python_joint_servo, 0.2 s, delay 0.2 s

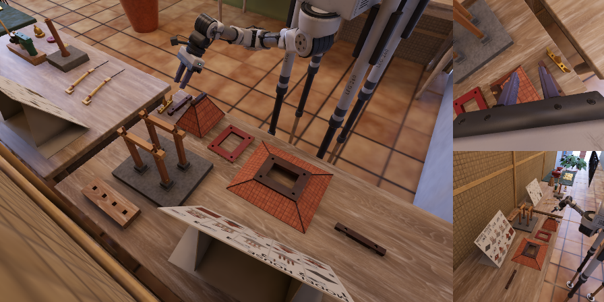R joints 107 63 -70 129 -114 87 20, 618 -301 168, 58 -9 -81, -16 -99 -1, 36. Torso joints 640. Base. Camera 1051 418 776, -43 -45 -78, -73 69 0
arm.servo_j([1.866, 1.106, -1.230, 2.245, -1.995, 1.522, 0.352])
arm.gripper.move(0.036)
torso.move(0.640)
base.move(0.000, 0.000, 0.000)

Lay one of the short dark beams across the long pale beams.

arm.servo_j([2.001, 0.964, -1.247, 2.156, -1.915, 1.505, -0.088])
